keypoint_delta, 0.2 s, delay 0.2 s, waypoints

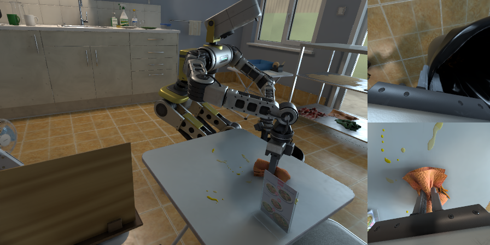R 331 456 639, 0 100 -1, 61 0 79, 13. L 454 582 1041, 1 99 -12, 8 -12 -99, 6. Base. Camera 1012, 2 41 91, 100 -4 0

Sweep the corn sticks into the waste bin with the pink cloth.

R551500579509500501487500503 L500500501500501503501500492 B500500500
